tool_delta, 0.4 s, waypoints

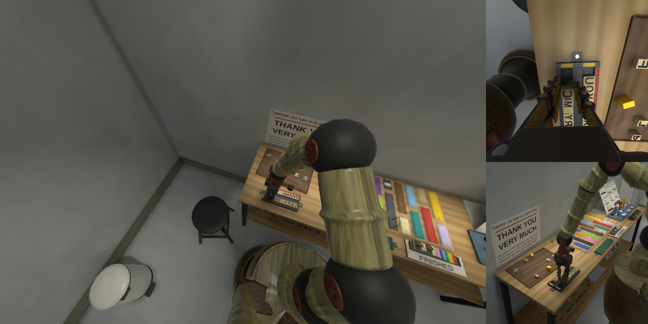R 160 892 353, 0 100 0, 33 0 94, 25. Base. Camera 959, 0 84 54, 100 0 0

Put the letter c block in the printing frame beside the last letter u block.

R500500503500500500491 B500500500
